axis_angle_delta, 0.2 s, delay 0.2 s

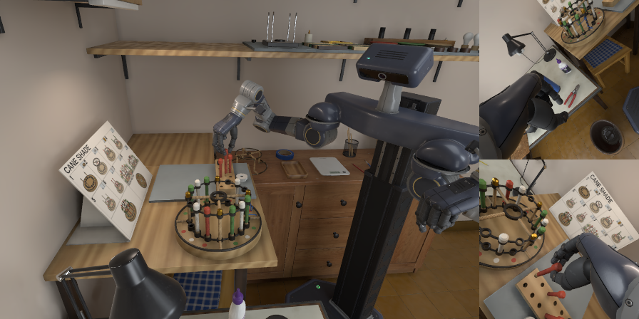R 428 -340 205, 0 0 -100, 100 0 0, 11, tips 15 32 124, 24 57 126, 6 60 125, -10 40 58, -21 40 53. L 248 298 231, 0 -1 -100, -82 57 0, 7, tips 15 -31 125, 15 -62 125, 6 -44 74, -10 -41 66, -21 -39 59. Base. Camera 892 497 639, -48 -76 -44, -85 52 3

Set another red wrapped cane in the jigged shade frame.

right position: 6.1 4.5 5.4; rotation: 0.03 -0.93 -0.35 0.2; gripper: 0.0; thumb: 0.1 1.0 -0.3; index: -0.2 -0.6 -0.2; middle: 0.0 -0.5 -0.2; ring: 0.0 0.1 -0.1; little: 0.0 0.2 -0.2
left position: 0.0 0.0 0.0; rotation: -0.96 0.28 0.01 0.1; gripper: 0.7; thumb: 0.0 0.0 0.0; index: -0.1 0.0 0.0; middle: 0.0 0.0 0.0; ring: 0.0 0.0 0.0; little: 0.0 0.0 0.0
base: 0.0 0.0 0.0
